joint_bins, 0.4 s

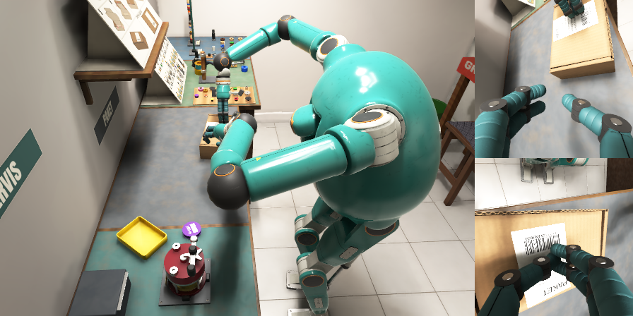R joints 65 84 -65 102 115 -62 -68, 432 -289 94, -6 46 -89, 1 89 46, 0, tips 0 0 143, 12 4 145, -12 4 146. L joints 87 44 -81 123 33 -55 103, 444 -77 153, 46 -57 -68, -82 1 -57, 20, tips 0 19 145, 12 -18 147, -12 -18 147. Torso joints 454. Base. Camera 302 842 838, 5 -77 -63, -100 -7 0

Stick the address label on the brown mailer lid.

118 136 128 143 124 139 130 0 128 130 126 128 127 127 128 126 127 128 128 128 128 128 128 128 40 128 128 128 128 128 128 128 128 128 128 128 128 128
